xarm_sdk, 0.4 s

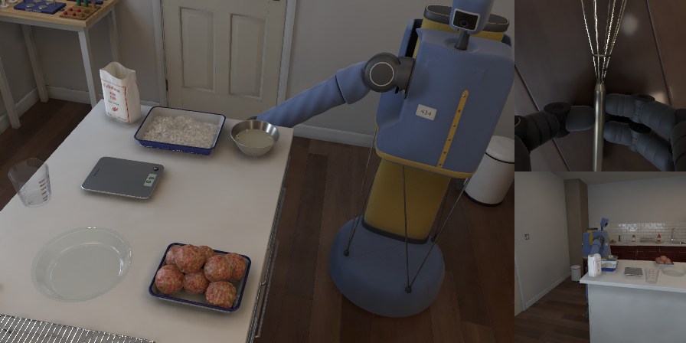R 118 -685 6, -1 0 -100, 24 97 0, 6, tips 0 -16 157, 15 12 159, -15 13 159. Base. Camera 1735 -180 1890, -75 -23 -62, -34 94 6
arm.set_servo_cartesian([117.7, -684.5, 5.7, -179.8, -0.8, 166.3])
arm.set_gripper_position(31)
arm.move_thumb(0.0, -15.6, 157.3)
arm.move_index(15.2, 11.9, 159.4)
arm.move_middle(-15.2, 13.1, 159.1)
base.move(0.0, 0.0, 0.0)

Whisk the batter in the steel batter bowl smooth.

arm.set_servo_cartesian([100.9, -680.7, 49.2, -179.8, -0.8, 166.3])
arm.set_gripper_position(0)
arm.move_thumb(0.0, -6.2, 152.0)
arm.move_index(15.2, 1.9, 155.4)
arm.move_middle(-15.2, 4.2, 155.2)
base.move(-0.2, -0.1, 0.0)
